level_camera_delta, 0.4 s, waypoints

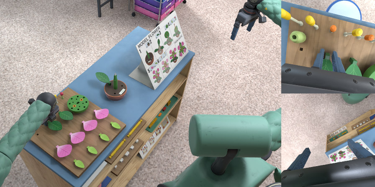R 536 864 1117, 0 100 0, -80 0 -60, 110. L -409 1254 827, -18 98 13, 59 0 81, 24. Camera 1293, 4 77 64, 100 -5 0

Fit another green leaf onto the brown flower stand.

R500500500 L500496500500500500476
